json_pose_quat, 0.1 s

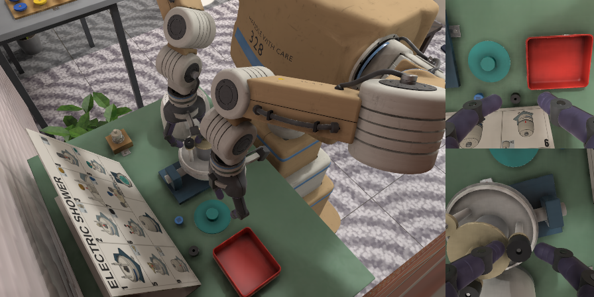R 343 -3 159, 0 0 -100, 96 -29 0, 29, tips 0 -23 146, 0 22 146. L 370 202 186, 0 0 -100, 0 100 0, 34, tips 0 26 146, 0 -25 146. Base. Camera 565 477 831, -33 -49 -80, -83 56 0
{"right": {"position": [0.343, -0.003, 0.159], "rotation": [0.001, 0.802, 0.597, -0.002], "gripper": 0.029, "thumb": [0.000, -0.023, 0.146], "index": [0.000, 0.022, 0.146]}, "left": {"position": [0.370, 0.202, 0.186], "rotation": [0.001, -0.002, -1.000, 0.000], "gripper": 0.034, "thumb": [0.000, 0.026, 0.146], "index": [0.000, -0.025, 0.146]}, "base": [0.000, 0.000, 0.000]}

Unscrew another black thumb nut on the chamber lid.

{"right": {"rotation": [0.001, 0.805, 0.594, -0.002], "gripper": 0.030}, "left": {"gripper": 0.035}}
